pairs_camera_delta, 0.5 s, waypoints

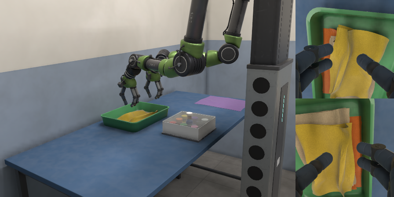R 34 -17 1671, 3 97 26, 80 13 -58, 33, tips 0 -26 145, 12 25 147, -12 25 147. L -96 24 1529, 3 97 26, -80 -13 58, 33, tips 0 25 145, 12 -24 147, -12 -25 146. Base. Camera 555, -3 -97 -26

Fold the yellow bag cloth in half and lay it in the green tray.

R: position x=-20 y=+24 z=-4 rotation rx=+0.1 ry=+5.4 rz=+1.3 grip=+22 thumb thumb_x=+0 thumb_y=-11 thumb_z=+0 index index_x=+0 index_y=+11 index_z=+0 middle middle_x=+0 middle_y=+11 middle_z=+0 | L: position x=-1 y=+18 z=+18 rotation rx=-0.3 ry=-5.3 rz=-1.5 grip=+18 thumb thumb_x=+0 thumb_y=+9 thumb_z=+0 index index_x=+0 index_y=-9 index_z=+0 middle middle_x=+0 middle_y=-8 middle_z=+0 | base forward=+0 left=+0 turn_left=+0.0
